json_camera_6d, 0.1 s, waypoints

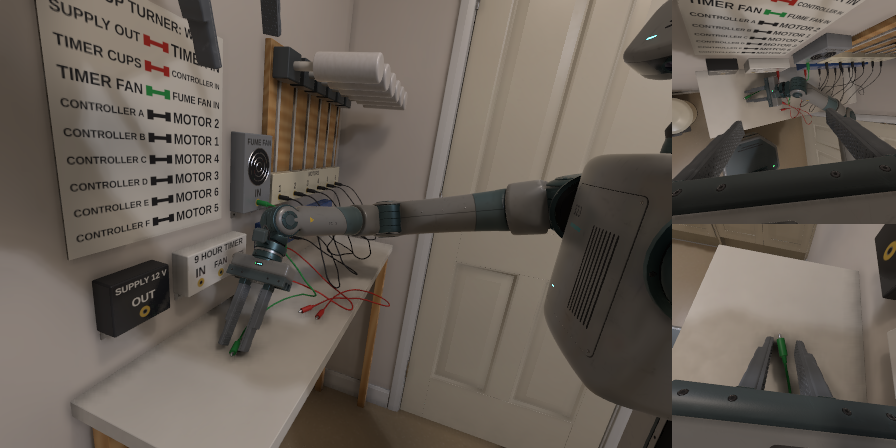R -193 226 585, -27 89 -36, -94 -18 28, 33. L -111 -225 368, -9 69 72, 34 -66 67, 128. Base. Camera 403, 10 -96 -25
{"right": {"position": [-0.193, 0.226, 0.585], "rotation": [-0.183, -0.414, -0.892, -0.945, -0.177, 0.276], "gripper": 0.033}, "left": {"position": [-0.111, -0.225, 0.368], "rotation": [-0.935, -0.305, 0.179, 0.343, -0.660, 0.668], "gripper": 0.128}, "base": [0.000, 0.000, 0.000]}

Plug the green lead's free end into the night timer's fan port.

{"right": {"position": [-0.193, 0.225, 0.585], "rotation": [-0.195, -0.411, -0.890, -0.942, -0.173, 0.286], "gripper": 0.000}, "left": {"position": [-0.111, -0.225, 0.369], "rotation": [-0.935, -0.302, 0.188, 0.346, -0.653, 0.673], "gripper": 0.128}, "base": [0.000, 0.000, 0.000]}
